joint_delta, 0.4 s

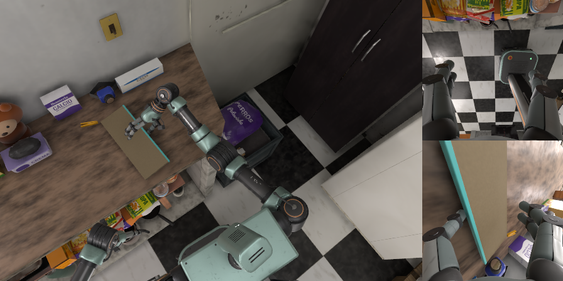R joints 76 -15 36 -141 101 111, 663 72 983, -5 67 -74, -7 74 67, 93, tips 0 -56 146, 12 54 147, -12 54 147. L joints 6 101 142 -79 85 -39, 315 326 917, 0 0 -100, 0 -100 0, 126, tips 0 75 145, 12 -74 147, -12 -74 147. Torso joints 561. Camera 88 132 2113, 32 -25 -91, -51 -86 5

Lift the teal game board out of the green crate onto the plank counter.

R495519514510518495528t500478494i500508499m500509499 L493522499508479496500
